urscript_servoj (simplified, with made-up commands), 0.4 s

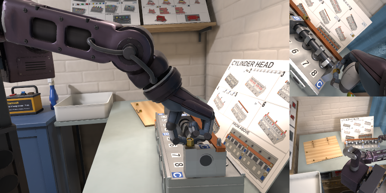R joints 89 137 -105 87 103 -38 -17, 78 -658 131, 0 1 -100, 77 -64 -1, 3, tips 15 28 91, 15 49 92, 5 38 58, -8 33 53, -18 33 48. Torso joints 695. Base. Camera -214 -808 294, 74 64 -21, 65 -76 -5
servoj([1.5473, 2.3982, -1.8403, 1.5176, 1.7901, -0.6651, -0.3030])
rq_move(244)
set_thumb([0.015, 0.028, 0.091])
set_index([0.015, 0.049, 0.092])
set_middle([0.005, 0.038, 0.058])
set_ring([-0.008, 0.033, 0.053])
set_little([-0.018, 0.033, 0.048])
set_torso([0.695])
set_base([0.000, 0.000, 0.0000])

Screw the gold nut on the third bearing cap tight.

rq_move(230)
set_thumb([0.008, 0.025, 0.091])
set_index([0.023, 0.052, 0.092])
set_middle([0.005, 0.038, 0.057])
